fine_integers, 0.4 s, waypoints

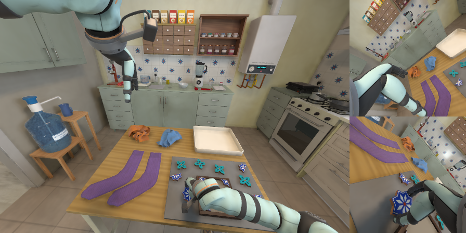R 426 -121 67, 0 0 -100, 100 9 0, 55, tips 13 7 105, 17 73 106, 4 75 105. L 463 68 526, 0 0 -100, -100 0 0, 81, tips 13 10 103, 18 -89 104, 3 -90 105. Base. Camera 149 -3 622, 87 -13 -48, -13 -99 2
42576,-12094,6696,21145,23221,27,5463,1303,678,10457,1749,7339,10556,388,7463,10548,46346,6820,52642,22212,-22213,-20,8060,1271,1032,10332,1782,-8904,10426,344,-8953,10525,0,0,0

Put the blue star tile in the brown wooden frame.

42734,-20684,6518,20429,23864,14,3965,1388,2384,10273,1752,6322,10543,367,6730,10493,46319,6771,52655,22213,-22211,-23,8060,1271,1032,10332,1782,-8904,10426,344,-8953,10525,-8,-17,2
